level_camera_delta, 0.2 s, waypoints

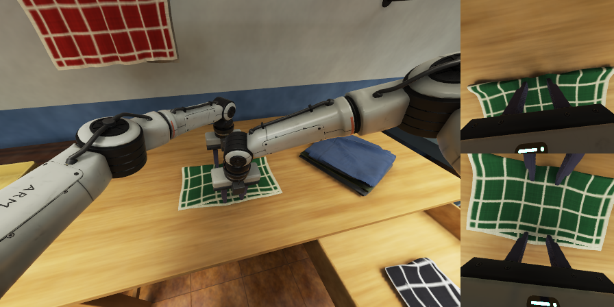R 9 472 296, -3 99 16, 98 0 20, 48. L -24 473 445, -1 100 0, 98 1 20, 51. Base. Head 0 42. Camera 1287, 0 67 74, 100 0 0

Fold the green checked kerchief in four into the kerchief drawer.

R500503500499500500499 L500503500500500500497 B500500500
